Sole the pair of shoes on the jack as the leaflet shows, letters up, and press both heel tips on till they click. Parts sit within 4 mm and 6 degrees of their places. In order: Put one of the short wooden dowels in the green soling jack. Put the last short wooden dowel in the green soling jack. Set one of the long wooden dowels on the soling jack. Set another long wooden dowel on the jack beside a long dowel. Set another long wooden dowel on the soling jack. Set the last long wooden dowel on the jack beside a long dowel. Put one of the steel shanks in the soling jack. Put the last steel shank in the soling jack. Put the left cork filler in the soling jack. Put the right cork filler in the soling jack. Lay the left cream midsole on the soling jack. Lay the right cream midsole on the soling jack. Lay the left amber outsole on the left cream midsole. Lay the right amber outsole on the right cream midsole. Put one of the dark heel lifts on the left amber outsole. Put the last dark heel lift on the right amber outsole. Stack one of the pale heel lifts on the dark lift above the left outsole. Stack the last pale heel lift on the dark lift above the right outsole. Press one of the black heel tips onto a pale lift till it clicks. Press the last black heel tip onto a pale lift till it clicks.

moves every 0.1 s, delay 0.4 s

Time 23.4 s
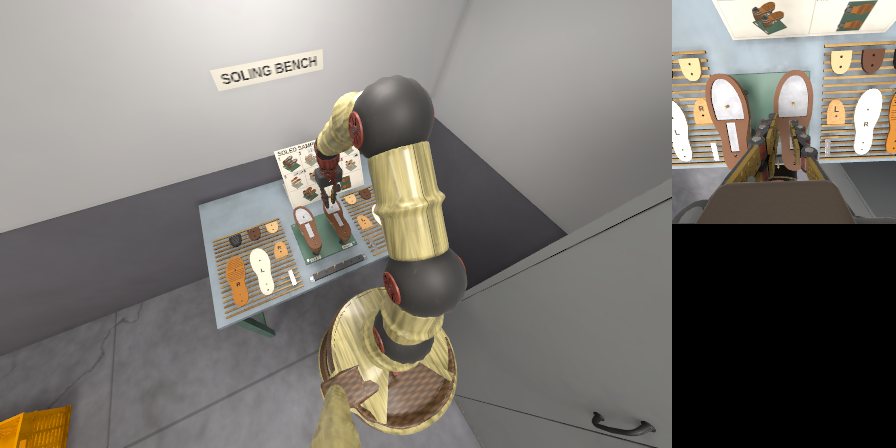C558 R495683393500600502591500541018e521544317

R491511448
R491512448500500500500
R492517450
R492523454e487504497
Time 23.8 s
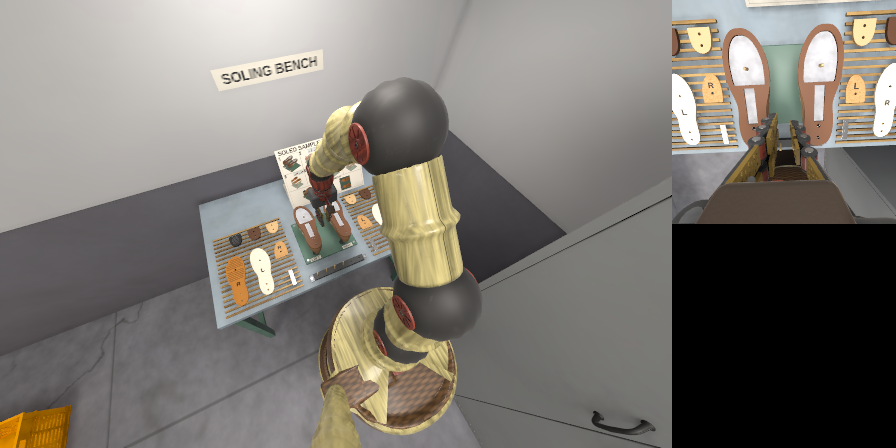C558 R490686372500600501591499541018e520540306

R493532461e481510507
R495540470e476517516
R498544478e474523523
R499541487
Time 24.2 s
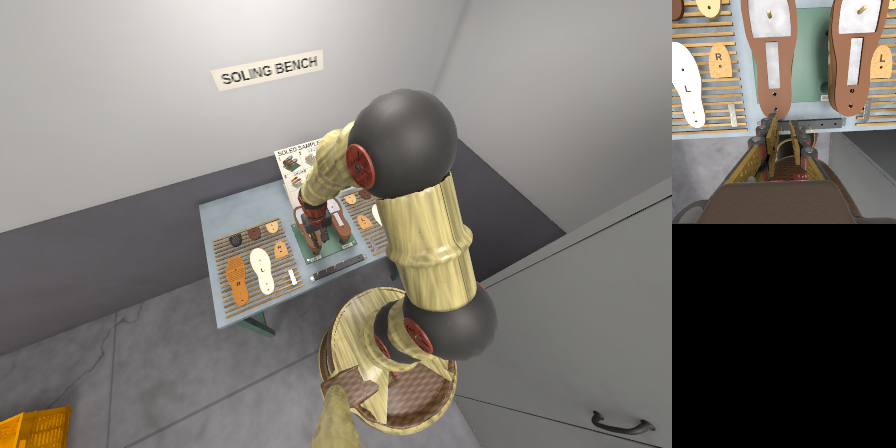C558 R486692351501600502591498541018e519538298

R500533493
R501523497
R502513498
hold
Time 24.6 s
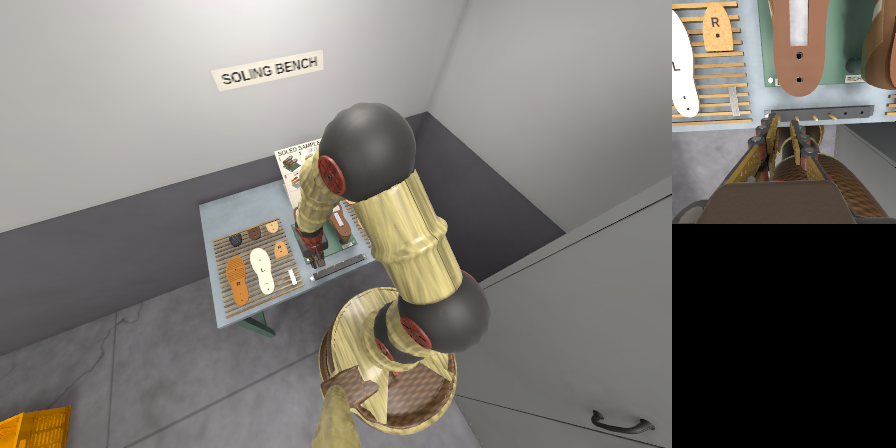C558 R483708337501600502591499541018e510544302

hold
hold
hold
hold
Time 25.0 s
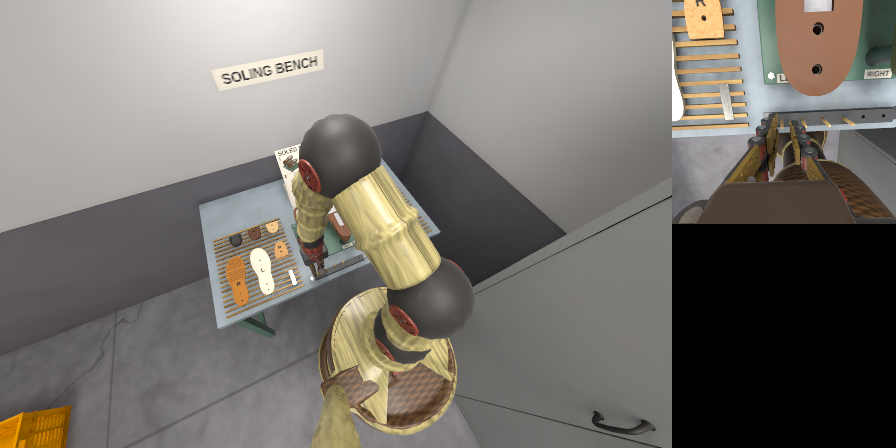C558 R483719335500600501591499541018e504551308

R501499501
hold
hold
hold
R499505499
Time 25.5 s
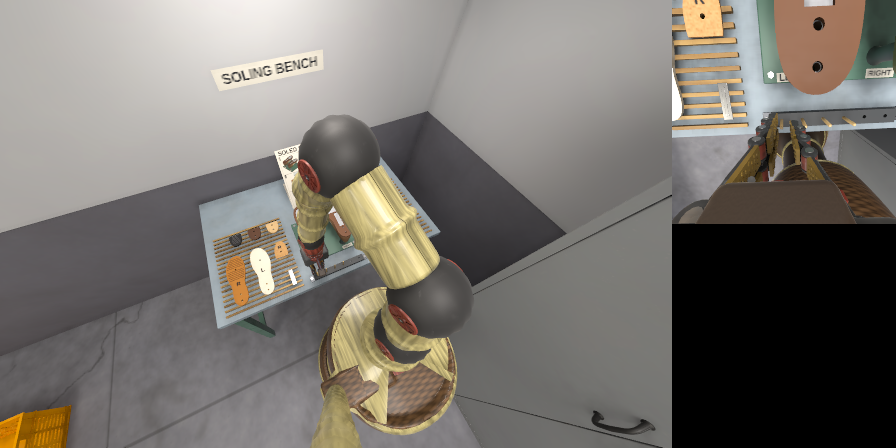C558 R483719335500600501591499541018e504551309

R498513498
R498517498
R500515499
R501508499
hold
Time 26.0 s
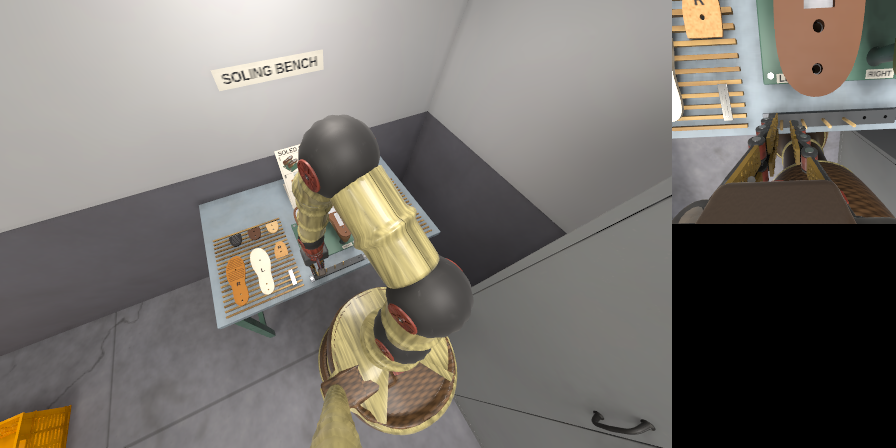C558 R482720336500600501591499541018e503552310

hold
hold
hold
R501499500500500500482
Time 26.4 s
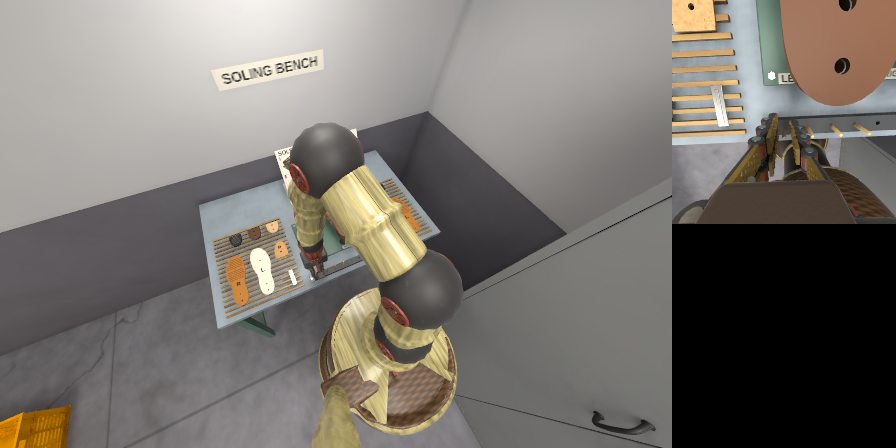C558 R482727335500600501591499541018e500557313

hold
hold
hold
hold
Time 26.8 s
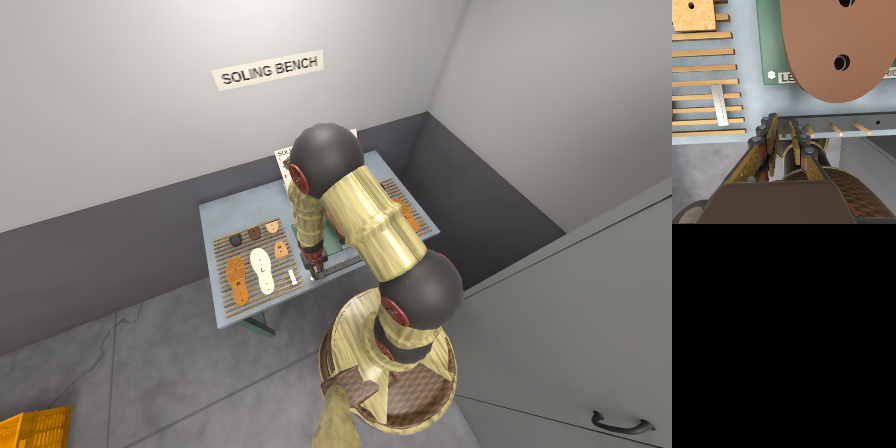C558 R482727335500600501591499541018e499557313

hold
hold
hold
hold
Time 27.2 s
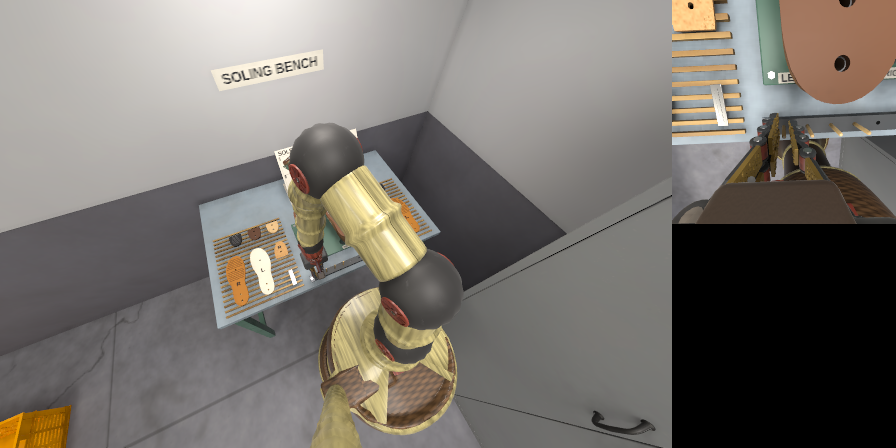C558 R482727335500600501591499541011e499557313

hold
R501494500
R501487500
R501477500
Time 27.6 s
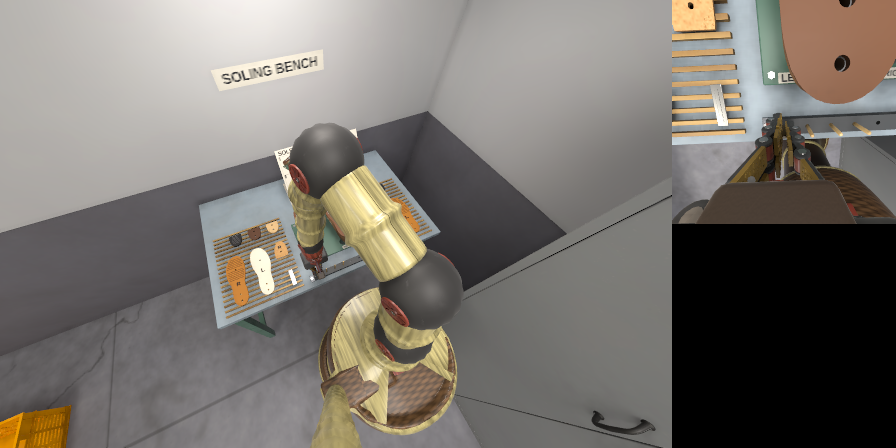C558 R482727335500600501591499541004e499557313

R501467500
R501458501
R501451504
R501448508499500500500
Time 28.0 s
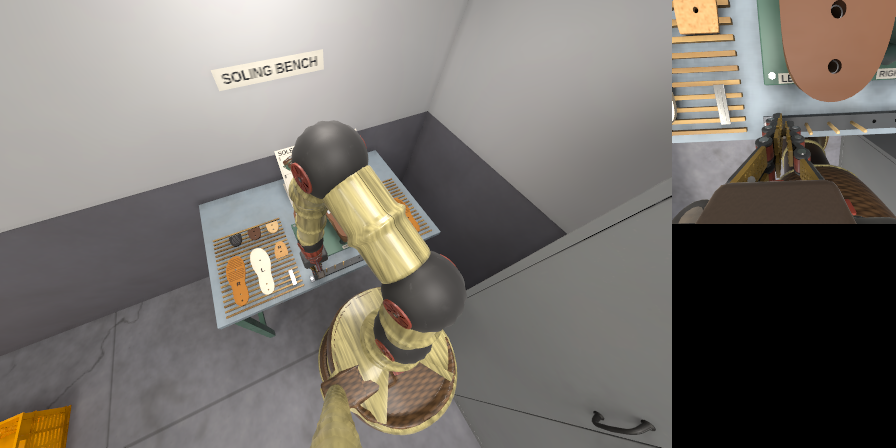C558 R482724335500600501591499541004e501555312

R500448514
R499455522
R498464532
R498477538
